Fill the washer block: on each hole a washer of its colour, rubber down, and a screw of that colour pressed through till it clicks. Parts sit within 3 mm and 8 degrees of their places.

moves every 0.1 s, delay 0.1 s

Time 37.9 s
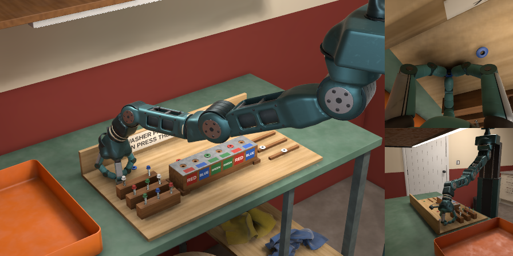C529 R443743607500600500596500472013t500486635i513507636m486508636e516674569

R510476500500499500500
R522470500500497500500i496498497m505497497
R532468500500496500500
R541470500500495500500
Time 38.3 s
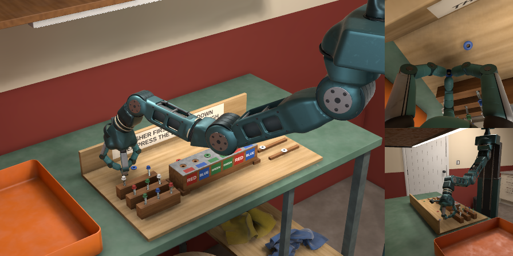C529 R449733607500600500597500475013t500486635i513507636m487508636e521683568

R547472500499494499500
R552477500499494499500
R553479499499494499500
R555483499500493499500
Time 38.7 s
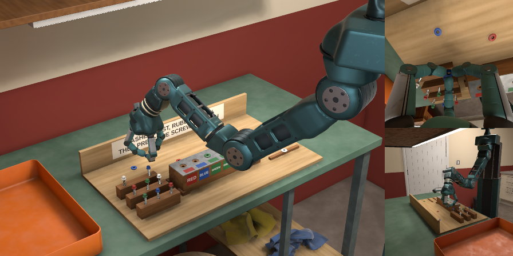C529 R466723607499600500598501481013t500485636i513507636m487508636e532694568

R556485500500493499500
R554490500499495499500
R548495500499496499500
R537501500499497499500
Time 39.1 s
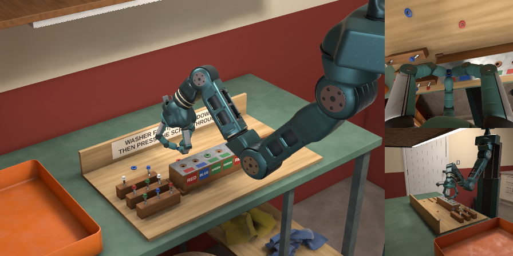C529 R492717606499600501600501490013t500485636i513507636m487508636e543702568

R523506501
R511506501499499499500
R504503500
hold
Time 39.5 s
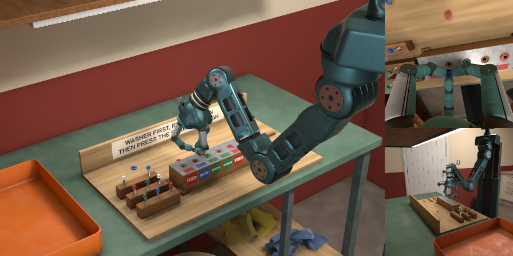C529 R501718606500600500600500493013t500485636i513507636m487508636e550706568

hold
R500501500
R500507500
R500514499
R500516499
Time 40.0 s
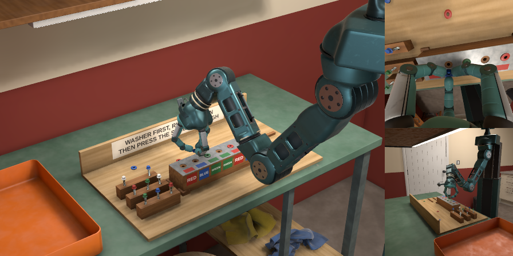C529 R501719606500600500600500493013t500485636i513507636m487508636e550706567

R499514500
R500511500
R500508500i497498498m503498498
R500504500t500501499i499499499m501499499
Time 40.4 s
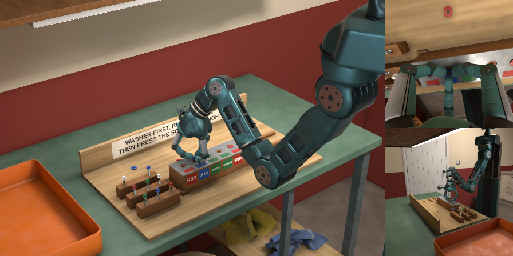C529 R501726606500600499600500493013t500485636i513507636m487508636e552708565

R500502500t500499500i501500500m499500500
Rt500498500i501501500m499501500
Rt500497500i502501500m498501500
Rt500495500i504502500m496502500
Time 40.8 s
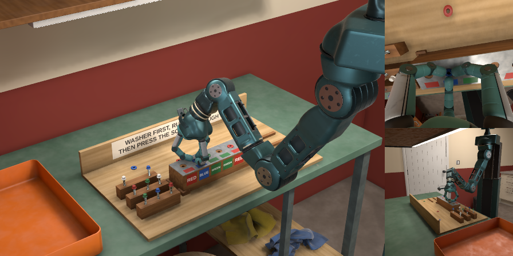C529 R501727606500600500600500493014t500485636i513508636m486508636e553709564

Rt500496501i504502501
R499499500m498501501
R493492502m499501501
R485486505
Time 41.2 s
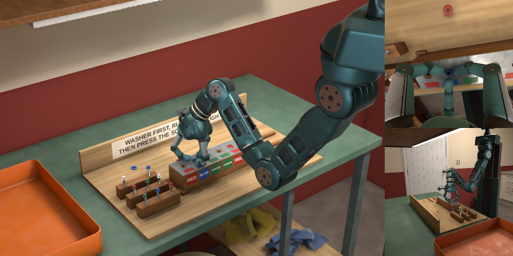C529 R501727606500600500600500493023t500480636i517510636m483510636e553708564

R469489510500501500500
R455497514
R448505516501501500500
R446510517501502500500
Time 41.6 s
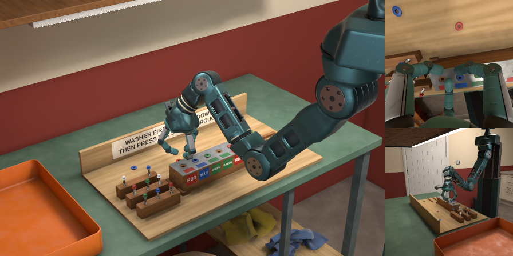C529 R489723610500600499600500492024t500479637i517510636m483510637e544702569

R447514516
R448516516501501501500
R453518515501501501500
R459518513
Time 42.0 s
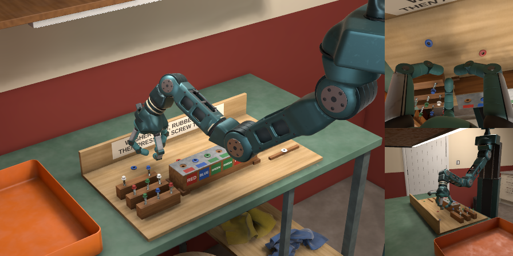C529 R467728617501600499600499490024t500479637i517510636m483510637e531690574

R472515509501501502500
R483511505
R493507503
hold
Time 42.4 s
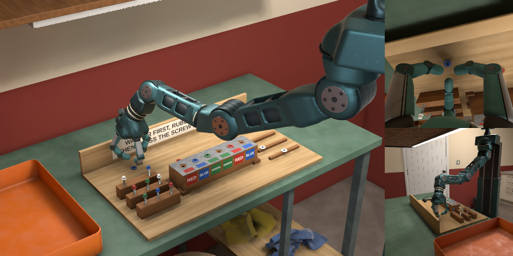C529 R454735621501600500599499489024t500479637i517510636m483510637e523677578

hold
R500500500
R500502500
R500510500
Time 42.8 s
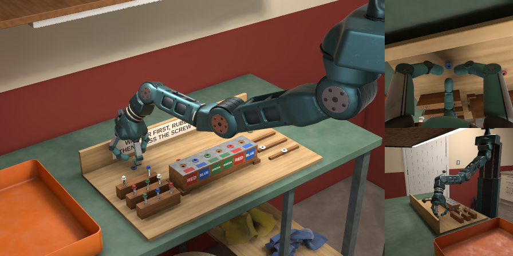C529 R454735621500600500599500489024t500479637i517510636m483510637e523676578

R500517500
R500518500
R500514500t500503500i498499500m503499500
R500508500500500500500t500506500i496498500m504497500
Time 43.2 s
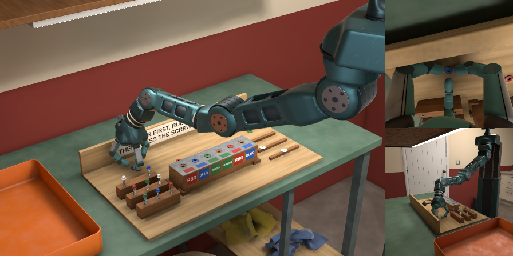C529 R454741621500600500599500489024t500479637i517510636m483510637e522675578

R500503500i496497500m505497500
R500502500t500504500i496497500m504497500
Rt500504500i496497500m505497500
Rt500500499i499500499m501499499
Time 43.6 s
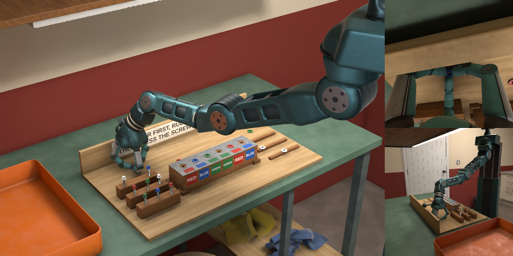C529 R454743621500600500599500489015t500485637i514508637m486508637e522674579

Rt500501498i497498497m504498497
Rt500502498i495497496m505497496
Ri496498497
R502501500
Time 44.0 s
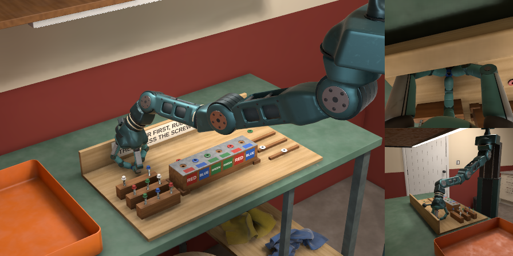C529 R453743621500600500599500489013t500485636i513507636m487507636e522674579

R509495501500501500500t500503498i495497497
R519487502500502500500
R532482504500503500500
R543480505500504500500
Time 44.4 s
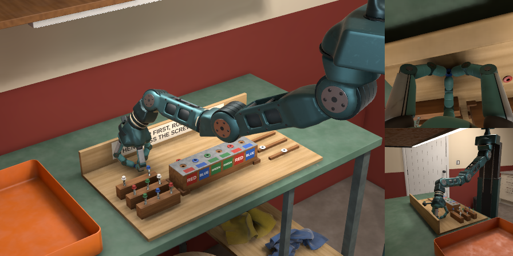C529 R457740622500600500599500488013t500485636i513507636m487507636e526681577

R550480506499506499500
R552481507499507499500
R552483507499507499500
R552485507500507499500
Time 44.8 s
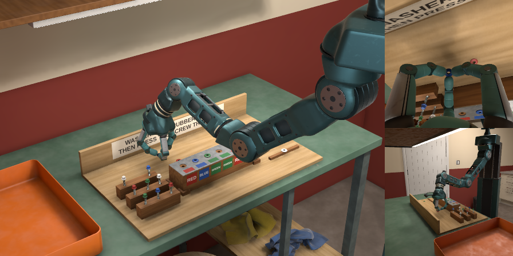C529 R477732624499600500598501480013t500485636i513507636m487507636e538694575

R553485507500508499500
R553485507499508499500
R553486507499507499500
R553487508499507499500
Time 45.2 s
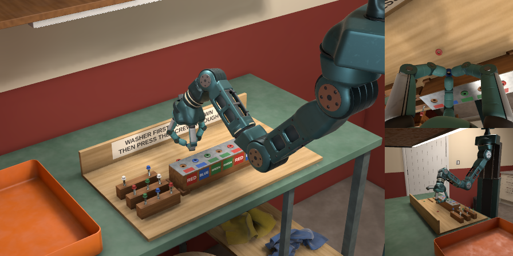C529 R499726626499600500595501469013t500485636i513507636m487507636e550701575

R554487508500507499500
R553488507500507499500
R549490506499505499500
R542493506499504500500
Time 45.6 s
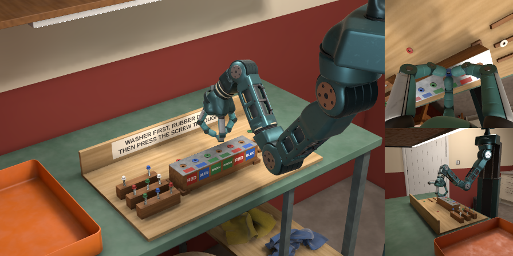C529 R522720629500600501591500460013t500485636i513507636m487507636e560705576

R531496505
R521500504500502499500
R511501502
hold
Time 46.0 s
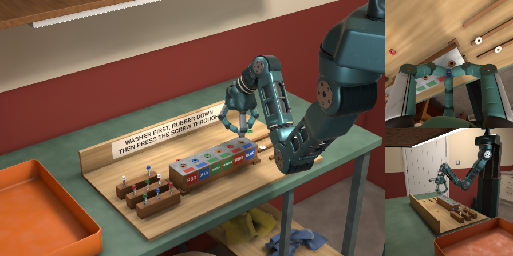C529 R535718631499600500590501456013t500485636i513507636m487507636e567706577

hold
R500507500
R500514500
R501516500i496496497m504497497
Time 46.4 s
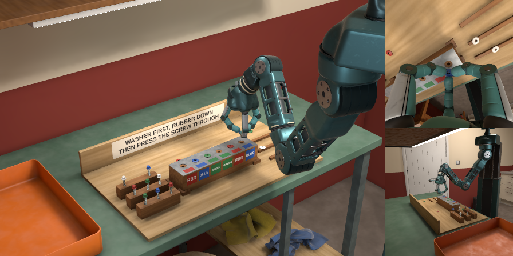C529 R537719631500600500589500455013t500485636i513507636m487507636e567706577

R500514500
R500511500i496496497m504497497
R500508500i497497498m503497498
Rt500501499i499499499m501499499
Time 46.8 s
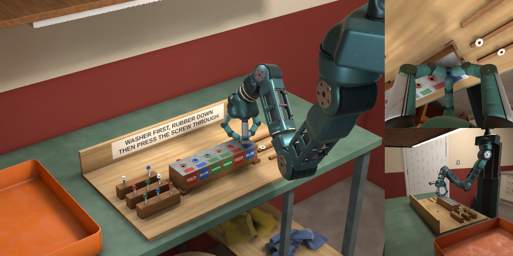C529 R537725631500600500589500455013t500485636i513507636m487507636e568708573

R500502500t500499500i501500500m499500500
Rt500498500i501501500m499501500
Rt500497500i502501500m498501500
Rt500496500i504502500m495503500
